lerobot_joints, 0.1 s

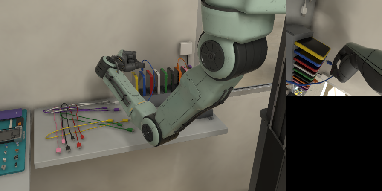R joints 56 31 81 -67 -67 -26, 258 -681 1050, -88 -44 -19, 46 -88 -6, 0, tips 23 49 130, 25 63 132, 8 54 75, -14 51 67. Torso joints 645. Camera 285 672 1612, -2 -88 -47, -100 2 -1
{"j1.pos": 56.1, "j2.pos": 30.7, "j3.pos": 81.2, "j4.pos": -66.5, "j5.pos": -67.0, "j6.pos": -26.0, "grip.pos": 0, "thumb_x.pos": 22.8, "thumb_y.pos": 48.9, "thumb_z.pos": 129.6, "index_x.pos": 25.2, "index_y.pos": 62.7, "index_z.pos": 131.5, "middle_x.pos": 8.4, "middle_y.pos": 54.0, "middle_z.pos": 75.2, "ring_x.pos": -13.6, "ring_y.pos": 51.5, "ring_z.pos": 67.4, "t1.pos": 645.1}

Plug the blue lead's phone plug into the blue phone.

{"j1.pos": 56.1, "j2.pos": 30.6, "j3.pos": 80.7, "j4.pos": -66.6, "j5.pos": -66.8, "j6.pos": -25.4, "grip.pos": 0, "thumb_x.pos": 24.8, "thumb_y.pos": 64.9, "thumb_z.pos": 119.6, "index_x.pos": 28.2, "index_y.pos": 47.2, "index_z.pos": 121.0, "middle_x.pos": 8.4, "middle_y.pos": 54.2, "middle_z.pos": 74.8, "ring_x.pos": -13.6, "ring_y.pos": 51.4, "ring_z.pos": 67.5, "t1.pos": 645.1}
